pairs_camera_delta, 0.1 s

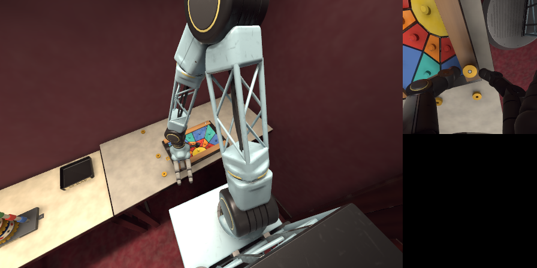R -106 157 871, 1 62 79, 18 77 -61, 34, tips 0 -30 176, 30 124 157, 0 28 178, -30 124 157. Base. Head -24 52. Camera 1705, 0 -62 -79

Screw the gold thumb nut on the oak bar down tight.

position x=+0 y=+2 z=+4 rotation rx=+0.0 ry=-17.3 rz=-22.0 grip=-1 thumb thumb_x=+0 thumb_y=+0 thumb_z=+0 index index_x=+0 index_y=+0 index_z=+0 middle middle_x=+0 middle_y=+0 middle_z=+0 ring ring_x=+0 ring_y=+1 ring_z=-1 | base forward=+0 left=+0 turn_left=+0.0
